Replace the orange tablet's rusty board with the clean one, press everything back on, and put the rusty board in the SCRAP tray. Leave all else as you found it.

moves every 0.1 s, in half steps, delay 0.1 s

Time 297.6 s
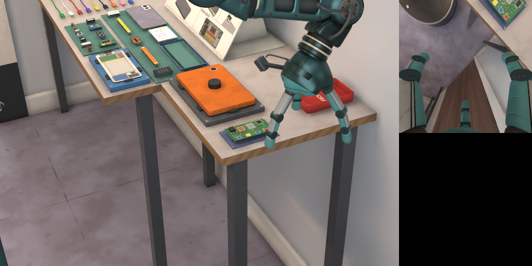C534 R544681516500600500584500555148t500416653i573542653m427542653e499601512

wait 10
R503500500501506499500t500506500i495497500m505497500
R506502500502512496500t500512500i490494500m510494500
R508502501503522495500i490494500m510494500
R511504501505532490500t500509500i491495500m509495500
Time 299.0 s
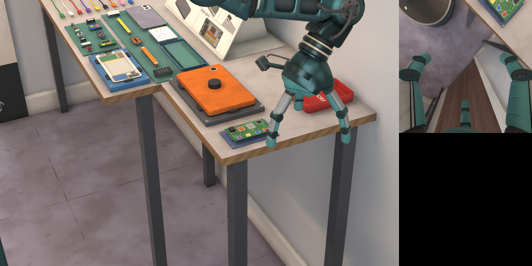C534 R545681516501600501586498551140t500422653i568539653m432539653e499601512

R517502501505544488500t500506500i491495500m509495500
R517506501505552488500t500505500i491495500m509495500
R517504501502558487500t500505500i491495500m509495500
R513506502502562490500t500507500i491495500m509495500
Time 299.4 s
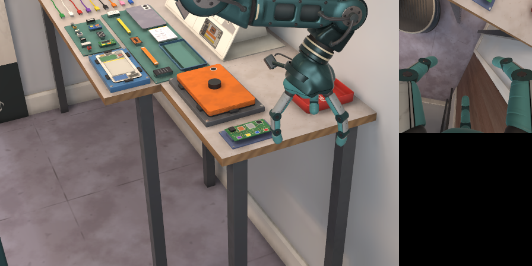C534 R548682516510600502597490524115t500432653i556532653m444532653e498604508

R506506500500566494500t500508500i491495500m509495500
R500504497500566497500t500508500i490494500m510494500
R492506494500566500500t500508500i490494500m510494500
R485506492501566501500t500508500i490494496m510494496
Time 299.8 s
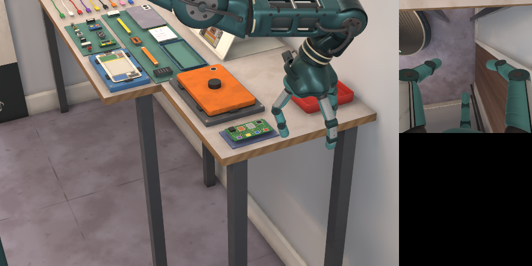C534 R550683516514599496596485477094t500441653i546526653m454526653e495608505

R475506490503566503500t500508499i490494490m510494490
R466506485504564504500t500508500i490494487m510494487
R452506481505564506500t500511495i490494487m510494487
R440508478505564506500t500512491i496498493m504498493
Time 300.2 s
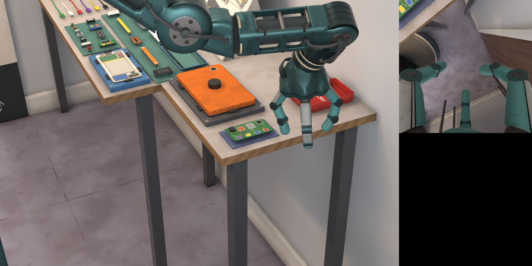C534 R545684514509599492575488435066t500450652i532519644m468519644e488618501

R424508471505562503500t500511488i497498496m503498496
R413506465507560502500t500512488
R402504461508556503500t500512496i493496496m507496496
R402504461508550503500t500498503i499499500m501499500
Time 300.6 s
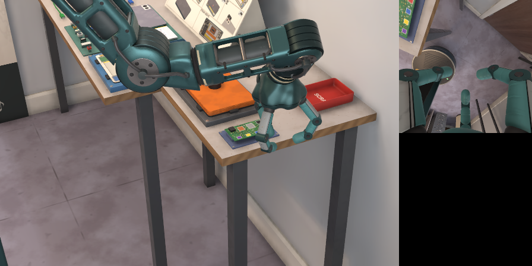C534 R530686508503600494539493408048t500465640i527516637m473515637e469633496

R414504466507542502500t500498500
R432504472504532502500t500499496
R453502480503522503500t500504496i497498499m503498499
R470502487501514501500t500510495i487492492m513492492
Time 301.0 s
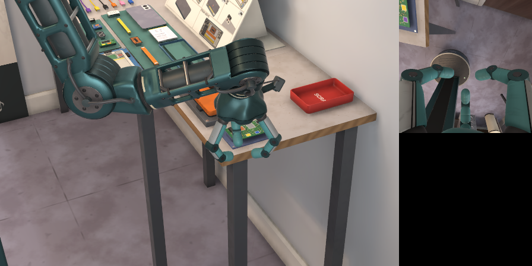C534 R511686501501600499509499400044t500468639i525515636m475514636e449642493

R486500493500508500500t500499500i500500499m500500499
Rt500499500i504503502m496503502
R500500500
hold
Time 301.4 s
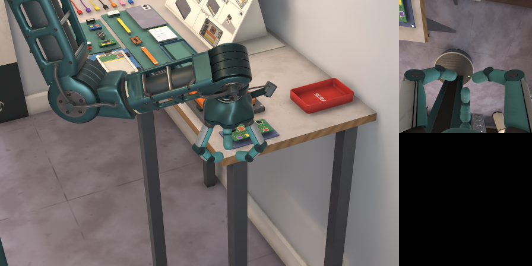C534 R507686500500600500501500400036t500471637i521512634m479512634e444643493

B500500501
B500500508
B500500520
B500500536
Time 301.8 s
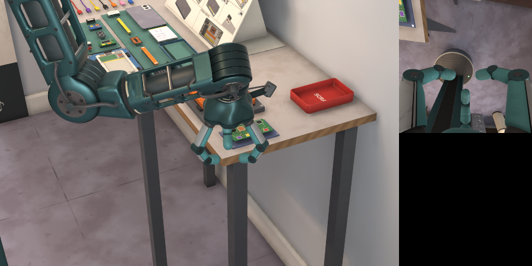C534 R507686500500600500502500400042t500471637i525515636m475515636e444643493

B500500550
R500500503 B500500561
B500500569
B500500574
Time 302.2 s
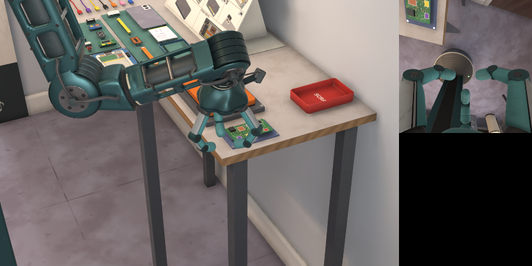C534 R504686513500600500516500401042t500471637i525515636m475515636e442643497

B500500575
B500500574
B500500569
B500500562
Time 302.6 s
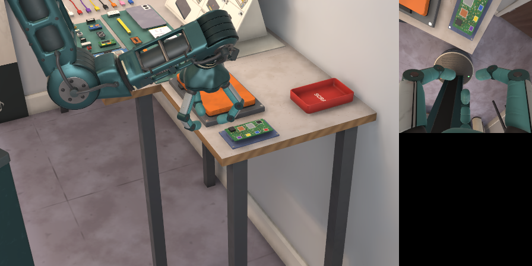C534 R496686533500600500537499407042t500471637i525515636m475515636e439643504

B500500551
B500500538
B500500524
R502500498 B501500509
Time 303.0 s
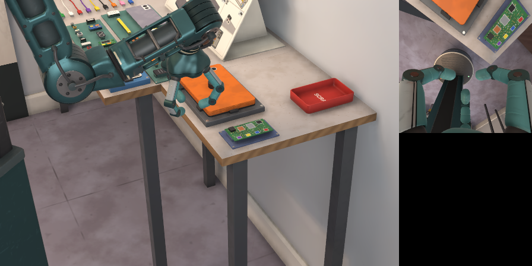C534 R488686546500600499550499413042t500471637i525515636m475515636e435643509

B509500501
B522500498
B536500499
B548500500
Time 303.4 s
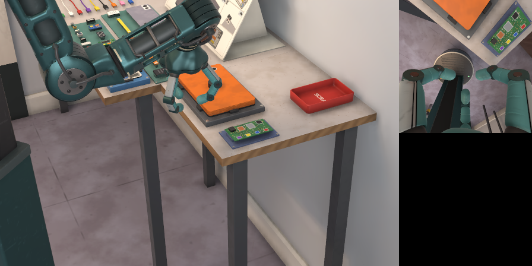C534 R487686550501600500552500415042t500471637i525515636m475515636e437643513

B557500500
B561500501
B561500501
B558500501
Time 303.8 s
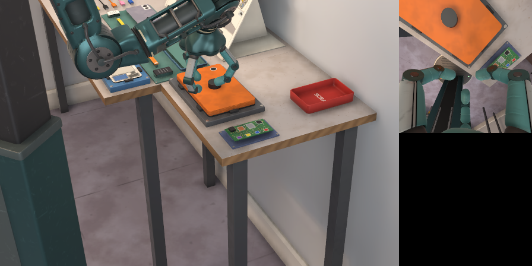C534 R498687572500600500552499415042t500471637i525515636m475515636e447643533

B550500500
B539500500
B527500500
hold
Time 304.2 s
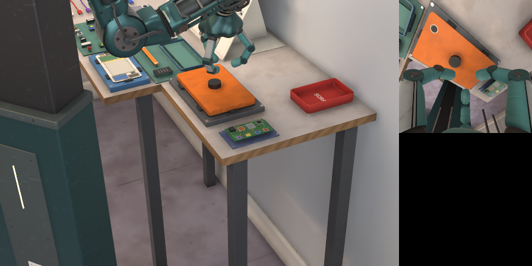C534 R508687591500600499552499415042t500471637i525515636m475515636e456643552

hold
R497496493502500500500
hold
hold
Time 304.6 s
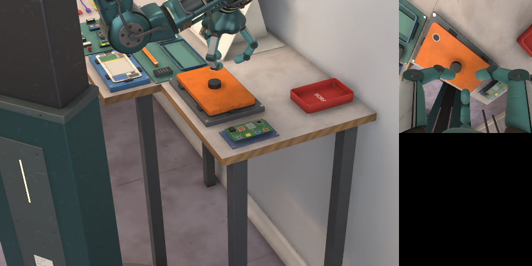C534 R508686593500600500552500415042t500471637i525515636m475515636e458643555

hold
hold
hold
hold
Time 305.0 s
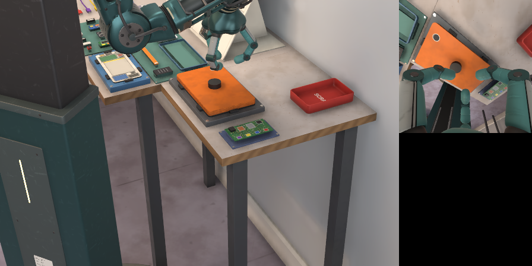C534 R509687594500600500552500415042t500471637i525515636m475515636e458643555

hold
hold
R498506502500506500500
R494512501500514500500
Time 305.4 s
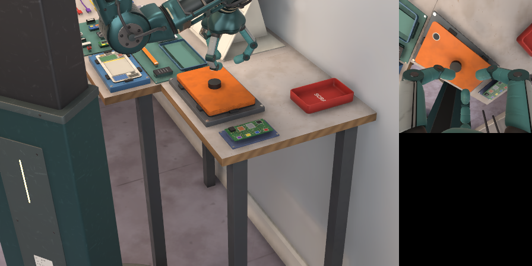C534 R508686593500600500552500415042t500471637i525515636m475515636e458643555

R486520501500524500500
R482528501500534500500
R480532502500538500500
R482532501500538500500
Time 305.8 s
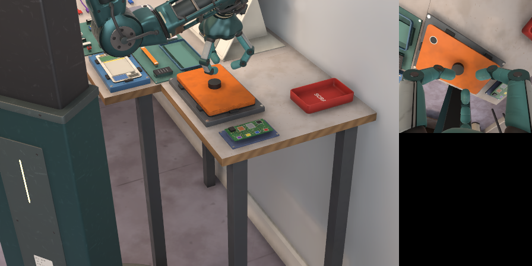C534 R506691594500600500537500407042t500471637i525515636m475515636e453644553

R486524501500530500500
R490516502500520500500
R496508501
hold
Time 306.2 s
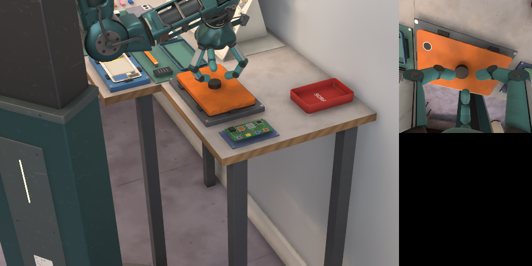C534 R503696594500600500516500401042t500471637i525515636m475515636e446645551

hold
hold
R497508507
R496518511
R498530509
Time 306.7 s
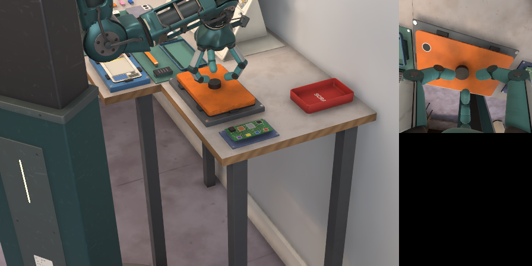C534 R503697594500600500515500401042t500471637i525515636m475515636e446645551

R499536504
R500532502
R500524500
R500520498t500499500
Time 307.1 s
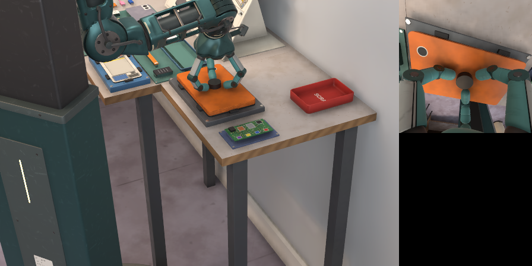C534 R503703596499600500516500401042t500471636i525515636m475515636e446645551

R500524498500502500500
R500524498
Rt500499502
Rt500500502m499501502
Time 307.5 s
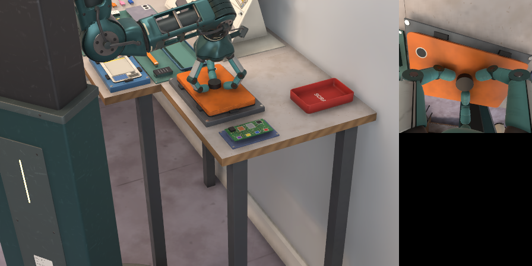C534 R503704596501600501515501401042t500471635i525515634m474515634e446645551

Rt500503500i497498500m503498500
Rt500506499i492496498m508496498
R500508498t500508498i490494496m510494496
R498496498
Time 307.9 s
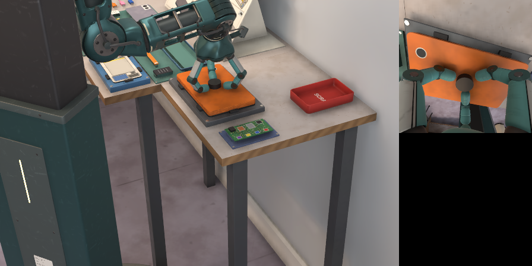C534 R503704596501600501515501401039t500473634i524514633m476514633e446645551

R498492498t500504500i496498499m504498499
R500492498t500502501i499500501m501499501
Rt500501501i501500502m500500502
hold
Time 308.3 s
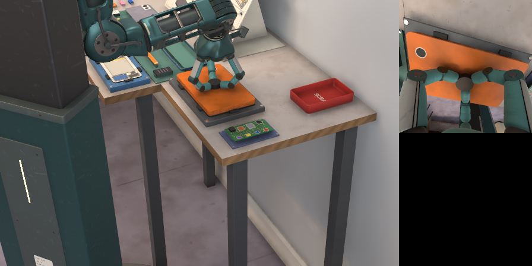C534 R503704596500600500515500401028t500477634i518511633m480511633e445645551

R500498500t500503499i498499500m502499500
Rt500509495i490494494m510494494
Rt500516490i482490486m518490486
Rt500518487i480488483m521488482
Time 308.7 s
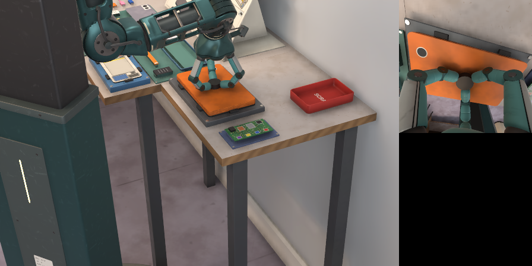C534 R503703596500600500515500401027t500477635i518510634m481511634e445645551

hold
R500494498m521488483
R500492498
R500490498
R500486498
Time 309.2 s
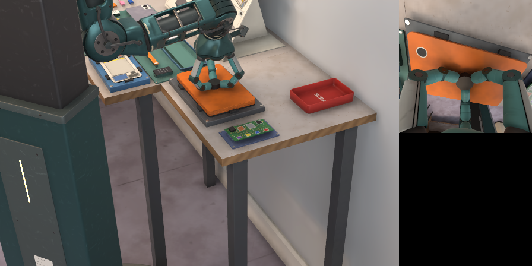C534 R503703596500600500515500401026t500478635i517510634m481511634e445645551

R500484498
R500484498
R500492500
R500494502
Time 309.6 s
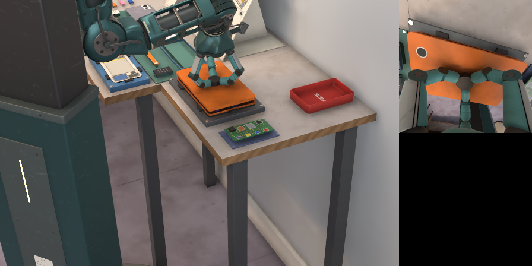C534 R502701595500600500515500401026t500478635i518510634m481511635e445645551

R500494502
R500494500
R498492498
R500490500
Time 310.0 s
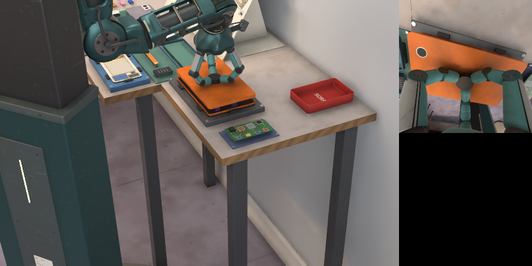C534 R503700596500600500515500401026t500478635i518510634m481511635e445645551

R500494500
hold
hold
R509500506
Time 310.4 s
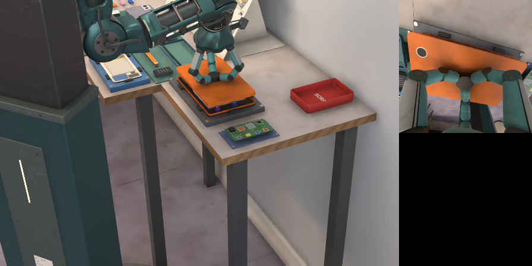C534 R503698596500600500515500401026t500478635i518510634m481511635e445645551

R521502514
R538502527
R554504537
R570504548
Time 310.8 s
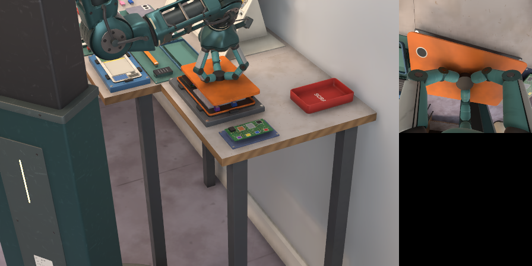C534 R505699598500600500515500401026t500478635i518510634m481511635e450644553

R580504554
R580504556
R578508554
R564514545
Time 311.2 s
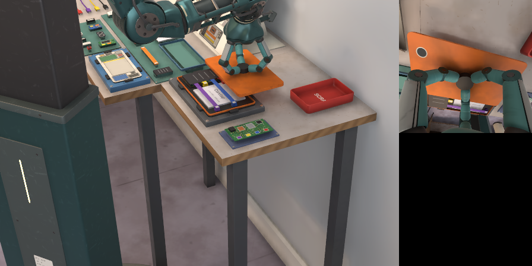C534 R522700609499600500515500401026t500478635i518510634m481511635e467640562

R547522532
R526530517
R514530508
R505526503
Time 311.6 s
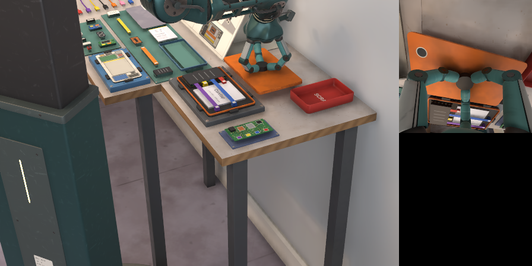C534 R533705617499600500515500401026t500478635i518510634m481511635e479633569

R500518500
R500510500
hold
R500500500
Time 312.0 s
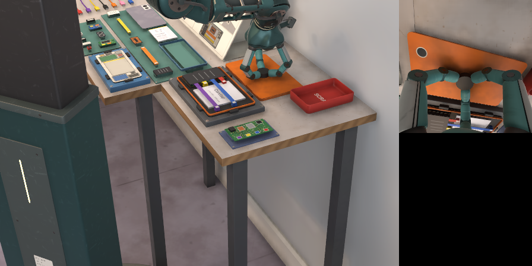C534 R534709617500600500515500401026t500478635i518510634m481511634e481631570

hold
Rt500514491i484491489m517491487
Rt500505497i494497497m507496496
Rt500499500i500500501m500500501
Rt500498500i501501500m499501500
Rt500498500i502501500m498501500
Rt500498500i502501500m498501500
Rt500494500i505503500m495503500
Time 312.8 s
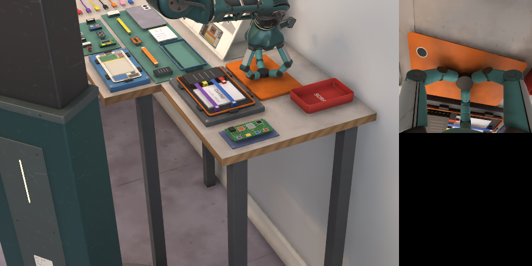C534 R534709617500600500515500401029t500476636i519511635m480512635e481632570

Ri506503501m494503501
Rm496502501
Ri503502501
R500498500t500500501
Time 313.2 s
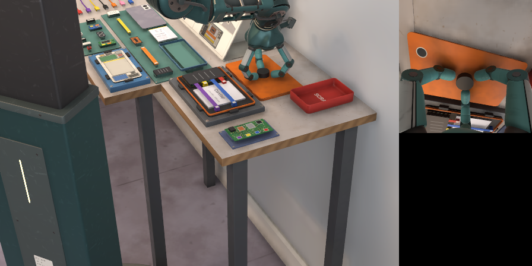C534 R534709617500600500515500401041t500470636i524514635m475514636e481632570

R500492500
R500486500
R500480500
R500474500
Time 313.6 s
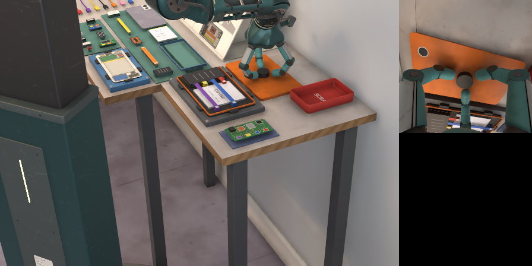C534 R534707617500600500515500401042t500470637i525515636m475515636e480632570

R500472500
R500476500
R500486500
hold
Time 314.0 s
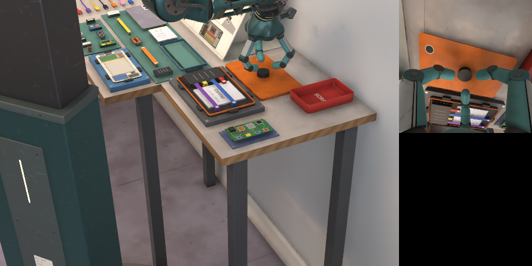C534 R534702617500600500515500401042t500470637i525515636m475515636e479633569

hold
hold
R496482501500498500500t500496502i505503504m495503504
R492466500500494500500t500492508i510506512m490506512
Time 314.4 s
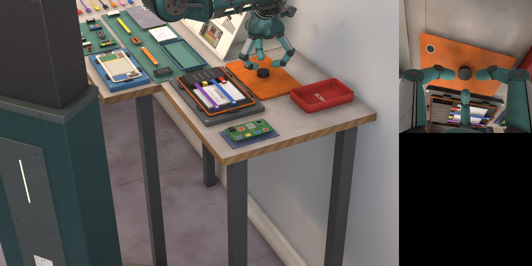C534 R534701617500600500515500401042t500470637i525515636m475515636e479633569

R473458499500492500500t500485515i513507515m487507515
R453458497500490500500t500482513i515508512m485509512
R428472496500486500500t500481508i515509506m485509506
R409488495500484500500t500483502i516509502m484509502
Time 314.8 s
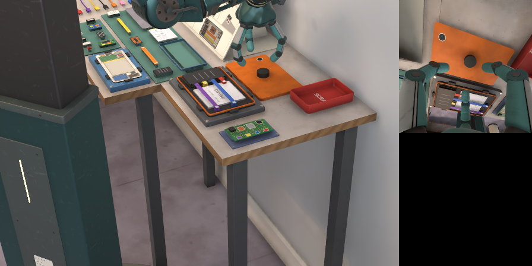C534 R527692616500600500521500402078t500453652i541524651m459524652e474636567

R397498495500484500500t500484499i514508500m486508500
R397500493500484500500t500489499
R399500493498484502500i505503500
R403500494498484502500
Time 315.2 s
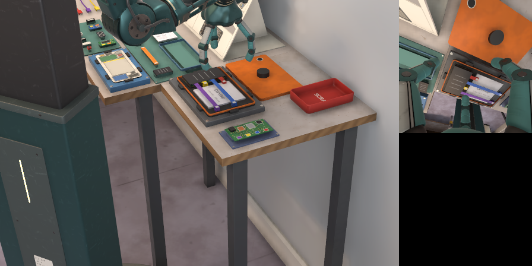C534 R506692615501600500533500406113t500435652i556532652m444532652e459642561

R426500496500488502500
R451502497500492502500
R475502499
hold
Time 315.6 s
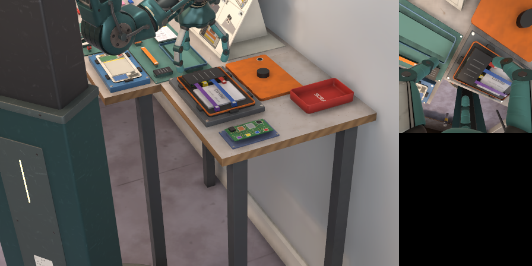C534 R491692614500600500540500408116t500434652i558533652m443533652e449644556

hold
hold
hold
R506504509
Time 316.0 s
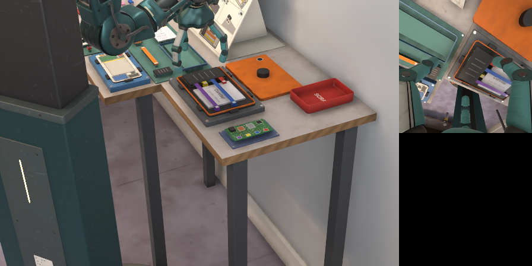C534 R491692614500600500540500408116t500434652i558533652m443533652e449644556

R512512518
R511528516
R506542509
R503540504
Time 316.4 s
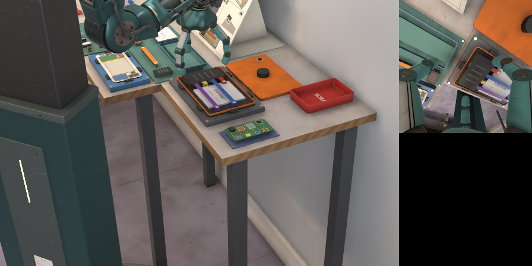C534 R493696617500600500540500408116t500434652i558533652m443533652e451644558

R500524502
R500510500
hold
hold
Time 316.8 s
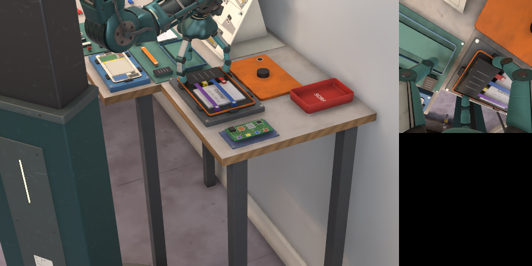C534 R493701617500600500540500408116t500434652i558533652m443533652e451644558

hold
Rt500526500i482489500m519489500
Rt500528501i481489501m518489501
Rt500526500i482490500m518490500
Rt500520499i481489498m519489498
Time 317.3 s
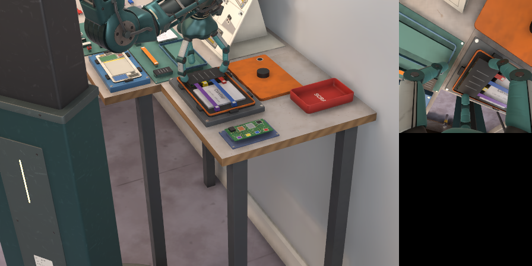C534 R493700617500600500540500408090t500457653i550529653m450529653e451644558

Ri481489498m519489498
Ri481489498
hold
hold
